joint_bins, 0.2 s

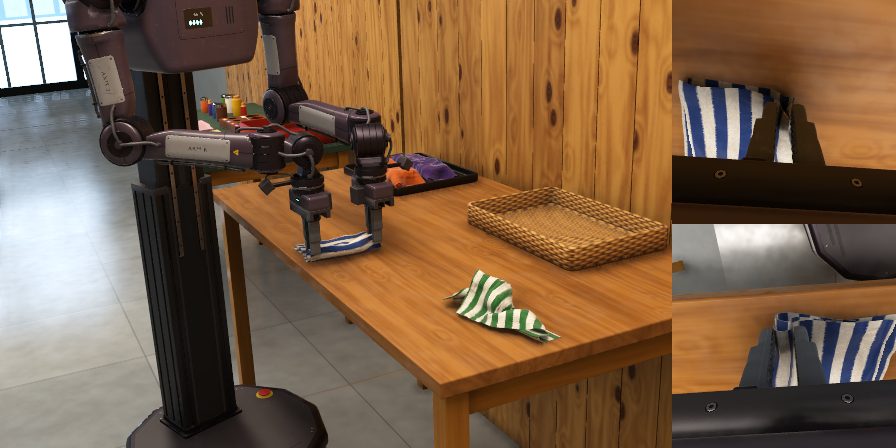R joints 4 0 -42 85 -21 -86 -8, 359 43 34, 3 -1 -100, -95 32 -3, 16. L joints -7 3 -2 94 -37 -85 -69, 406 179 33, 2 -1 -100, 95 -32 3, 12. Torso joints 879. Base. Camera 1588 -969 588, -72 63 -30, 67 74 -6

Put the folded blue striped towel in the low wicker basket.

128 132 119 140 131 122 134 24 120 124 135 142 123 126 126 18 128 128 128 128
